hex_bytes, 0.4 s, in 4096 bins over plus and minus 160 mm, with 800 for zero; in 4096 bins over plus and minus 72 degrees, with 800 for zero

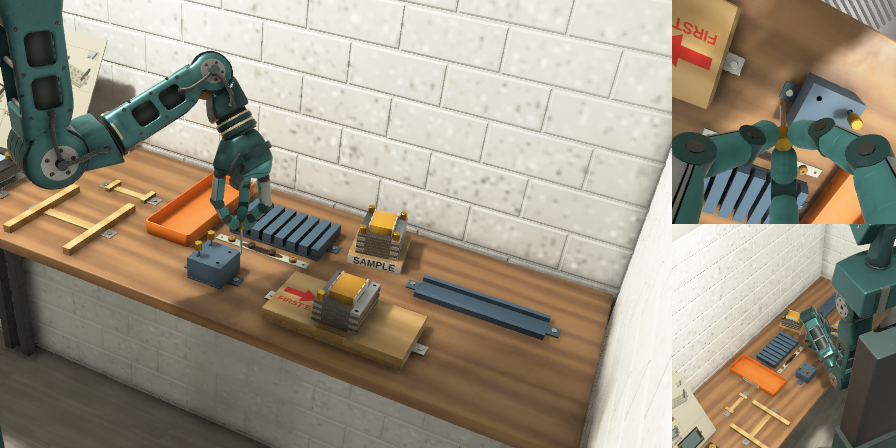R -98 653 1071, 0 100 1, -86 0 50, 8, tips 0 -13 153, 11 6 153, -10 6 153. Base. Camera 794, 5 52 85, 100 -9 0

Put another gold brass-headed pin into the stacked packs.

63A2D374A7F47EB689FFF800800800800800800800800800800800800
